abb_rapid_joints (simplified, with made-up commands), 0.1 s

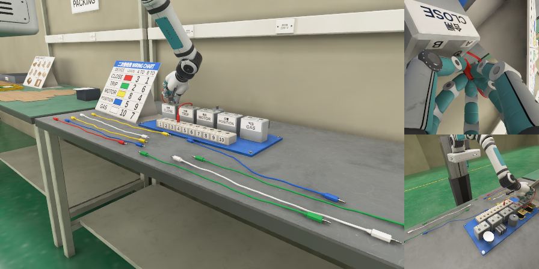R joints 3 78 59 76 52 -126, 794 154 129, 31 75 -59, 23 54 81, 11, tips 0 -25 146, 11 -4 146, 6 6 145, -5 6 144, -10 -3 147. Torso joints 851. Camera -81 -672 302, 77 56 -29, 59 -80 2
MoveAbsJ [3.0,78.4,59.3,75.6,51.9,-126.3], v10, fine, tool0;
g_MoveTo 10.7;
Set_thumb [0.0,-24.7,145.7];
Set_index [11.1,-3.7,146.0];
Set_middle [5.6,5.9,144.6];
Set_ring [-4.5,5.6,144.0];
Set_little [-10.2,-3.3,146.6];
Set_torso [851.5];

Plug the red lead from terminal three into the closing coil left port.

MoveAbsJ [1.3,75.6,60.0,64.6,46.6,-116.6], v500, fine, tool0;
g_MoveTo 15.8;
Set_thumb [0.0,-2.6,132.2];
Set_index [-21.4,6.9,118.7];
Set_middle [-13.5,-18.1,119.0];
Set_ring [13.6,-18.3,119.5];
Set_little [23.5,8.0,117.2];
